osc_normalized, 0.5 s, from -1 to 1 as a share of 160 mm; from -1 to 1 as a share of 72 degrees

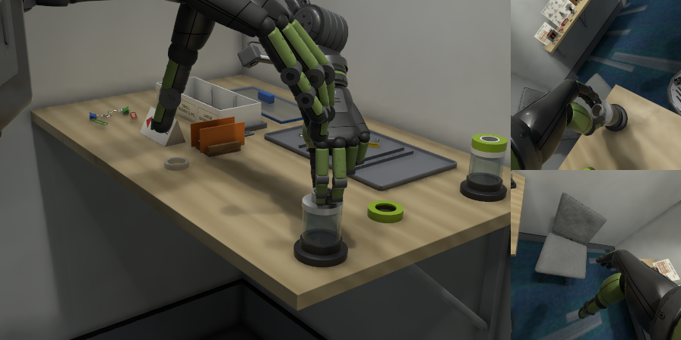R 398 -291 316, 0 0 -100, 100 0 0, 96, tips 15 -12 123, 21 106 124, 4 106 125, -13 107 122, -28 104 102. L 498 79 99, 1 0 -100, -18 98 0, 23, tips 16 -29 124, 24 -67 125, 6 -67 125, -10 -43 56, -22 -42 51. Base. Camera 416 -818 481, -1 93 -37, 100 1 0

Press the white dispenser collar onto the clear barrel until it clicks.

[0.000, 0.000, 0.000, 0.000, 0.000, 0.000, -1.00, 0.000, 0.000, 0.000, 0.000, 0.000, 0.000, 0.000, 0.000, 0.000, 0.000, 0.000, 0.000, 0.000, 0.000, 0.000, -0.005, -0.004, -0.005, 0.000, 0.000, 0.000, -0.01, -0.007, 0.216, 0.044, 0.009, -0.131, 0.019, 0.003, -0.132, 0.024, 0.003, 0.010, 0.025, -0.004, 0.004, 0.017, 0.000, 0.000, 0.000]
